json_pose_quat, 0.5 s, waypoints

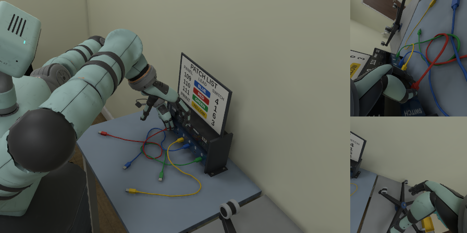R 403 -2 1309, 0 0 -100, 100 0 0, 81, tips 13 -10 103, 18 89 104, 3 90 105. L 412 542 842, 27 18 -94, -59 80 -2, 8, tips 14 -28 104, 22 -49 106, 6 -50 105. Base. Camera 420 -664 1824, 1 80 -61, 100 4 8
{"right": {"position": [0.403, -0.002, 1.309], "rotation": [0.002, -0.707, -0.707, 0.000], "gripper": 0.081, "thumb": [0.013, -0.010, 0.103], "index": [0.018, 0.089, 0.104], "middle": [0.003, 0.090, 0.105]}, "left": {"position": [0.412, 0.542, 0.842], "rotation": [0.161, -0.310, 0.936, 0.042], "gripper": 0.008, "thumb": [0.014, -0.028, 0.104], "index": [0.022, -0.049, 0.106], "middle": [0.006, -0.050, 0.105]}, "base": [0.000, 0.000, 0.000]}

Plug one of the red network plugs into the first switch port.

{"right": {"position": [0.405, -0.001, 1.308], "rotation": [0.002, -0.707, -0.707, 0.001]}, "left": {"position": [0.420, 0.550, 0.840], "rotation": [0.162, -0.311, 0.935, 0.044], "gripper": 0.000, "thumb": [0.018, -0.064, 0.084], "index": [0.015, -0.028, 0.096], "middle": [0.004, -0.033, 0.096]}}
